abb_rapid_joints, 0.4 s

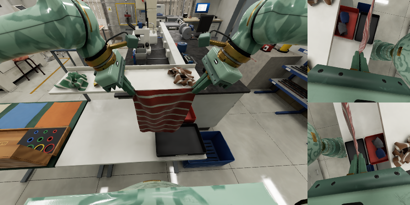R joints 125 57 -104 125 136 -82 -1, 378 -165 453, 14 36 -92, 99 -3 14, 2. L joints 105 39 -82 120 128 -91 20, 384 61 451, 14 -36 -92, -99 -2 -14, 2. Torso joints 452. Base. Head -3 48. Camera 112 -4 687, 67 -3 -74, -5 -100 0
T_ROB_R: MoveAbsJ [124.5,57.4,-103.9,124.5,136.0,-81.7,-1.3], vmax, fine, tool0;
T_ROB_R: g_MoveTo 1.9;
T_ROB_L: MoveAbsJ [105.1,38.8,-82.2,119.7,127.8,-90.9,19.8], vmax, fine, tool0;
T_ROB_L: g_MoveTo 1.5;
Set_torso [451.5];
Set_base [0.0,0.0,0.0];
Set_head [-2.9,47.9];

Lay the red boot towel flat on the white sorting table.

T_ROB_R: MoveAbsJ [124.6,49.2,-103.6,125.8,139.0,-79.9,5.8], vmax, fine, tool0;
T_ROB_R: g_MoveTo 0.0;
T_ROB_L: MoveAbsJ [105.8,46.7,-82.7,124.1,136.3,-94.3,17.6], vmax, fine, tool0;
T_ROB_L: g_MoveTo 0.0;
Set_base [0.0,-0.2,0.0];
Set_head [-3.1,48.0];
